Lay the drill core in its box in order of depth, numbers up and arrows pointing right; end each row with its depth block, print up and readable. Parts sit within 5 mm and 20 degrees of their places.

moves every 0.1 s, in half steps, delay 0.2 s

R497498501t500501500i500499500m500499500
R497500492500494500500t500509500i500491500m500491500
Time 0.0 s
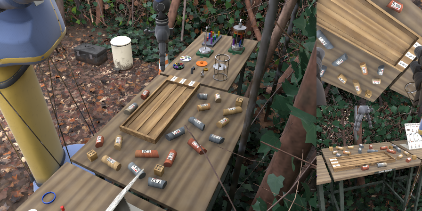C538 R502660553500600500502500600152t500408677i515590678m485590678e474536456

R497504475498486499500t500512500i500488500m500488500
R495508451498470499500t500511499i500489499m500489499
R493514427498452499500t500508499i500490499m500490499
R491520405496436499500t500506500i500489500m500489500e467494434
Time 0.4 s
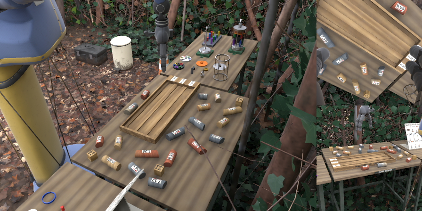C538 R502661549500600499494501600138t500419677i515579679m485579679e473536454

R491524394494428498500t500506500i500488500m500488500e461488428
R492526390495424496500t500506500i500488500m500488500e456494424
R492528392497422497500t500507500i500488500m500488500e451500420
R490528391497420497500t500508500i500488500m500488500
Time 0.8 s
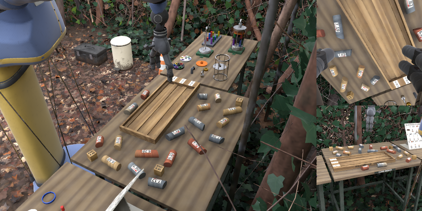C538 R500666528502600497448503585116t500427677i515566678m485566678e466535440

R491530394495424496500t500509500i500488500m500488500
R490534396495426496500t500509500i500488500m500488500
R491534405498428495500t500509500i500488500m500488500e442514427
R492536407500430496500t500509500i500488500m500488500e437516425
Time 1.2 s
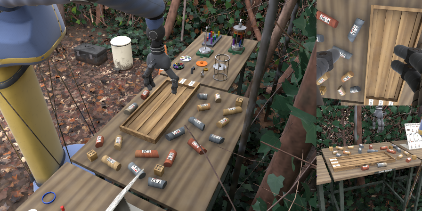C538 R499674504506600497409507541091t500437677i515551678m485551678e454535422

R492540414500430496500t500510500i500488500m500488500e440522432
R494544421500430496500t500511500i500488500m500488500e442526438
R496544432500432496500t500512500i500495500m500495500e445546441
R496548449500434496500t500512500i500496500m500495500e445574441
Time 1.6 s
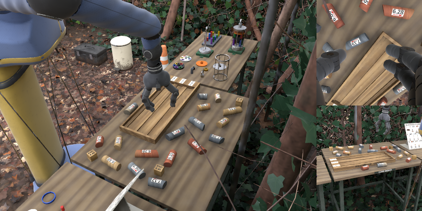C538 R498683483509600501401509489065t500449677i515536678m485536678e441539407

R494544464500446496500t500512500i500498500m500498500e451580449
R496534481501464496500t500502500i500497500m500497500e464568465
R500518496501482498500t500510497i500490498m500491498e483540483
R497506501t500503500i500499500m500499500e494518493
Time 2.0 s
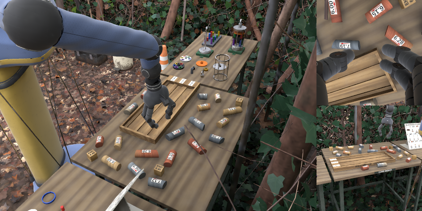C538 R497693473510599506416512447045t500464677i515531678m485531678e430552395

R497498503498498499500t500510498i500495499m500495499e497506497
Rt500500501i500504501m500504501
hold
B502503500
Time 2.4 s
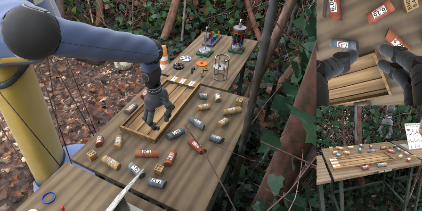C538 R497695473510599507419512443033t500471675i515526677m485526677e428556393

B508512501
R500496506500500500500i500501500 B515524502
B522535503
B527544504
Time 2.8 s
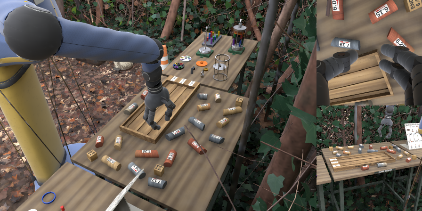C538 R499695475510599507419513443039t500468676i515529678m485529678e430556395

B529548504
B529547504
B528544504
B523537503
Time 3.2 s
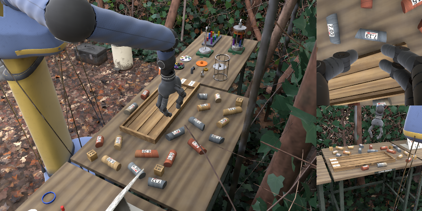C538 R514695498510599507420512441039t500468676i515530678m485530678e444556415

R497498497 B516526502
B509514502
hold
hold
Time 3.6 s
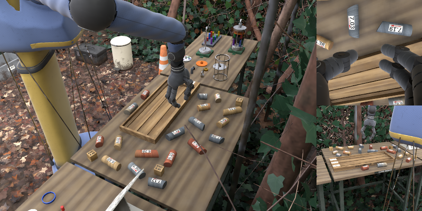C538 R523695512510599507420512441039t500468676i515530678m485530678e454556430

hold
hold
hold
hold
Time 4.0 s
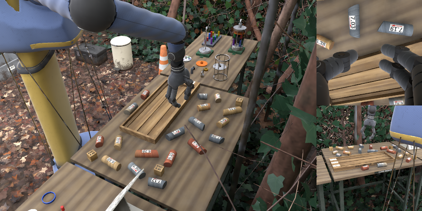C538 R523695512510599507420512441039t500468676i515530678m485530678e455556431

hold
hold
R511502498500508500500t500495500i500505500m500506500
R529508496501520503500t500492500i500509500m500509500
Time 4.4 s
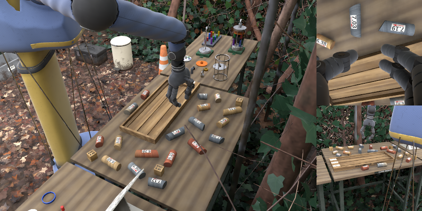C538 R523695513510599507420512441039t500468676i515530678m485530678e456556432

R541512494505538504500
R541514492507556505500t500496500
R540514490509578504500e509528505
R538514489511592504500e500530500
